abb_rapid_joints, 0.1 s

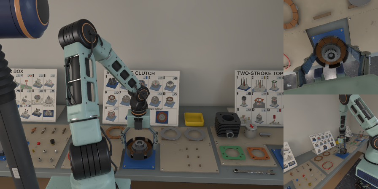R joints -21 32 -44 126 39 36 -52, 399 -110 59, 1 0 -100, 2 -100 0, 121. Torso joints 365. Base. Camera -544 -196 824, 88 7 -47, 7 -100 -2
MoveAbsJ [-21.1,32.1,-44.1,125.8,39.1,36.3,-52.3], vmax, fine, tool0;
g_MoveTo 120.8;
Set_torso [364.7];
Set_base [0.0,0.0,0.0];

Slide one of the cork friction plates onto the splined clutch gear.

MoveAbsJ [-21.1,32.1,-44.1,125.8,39.1,36.2,-52.3], vmax, fine, tool0;
g_MoveTo 135.8;
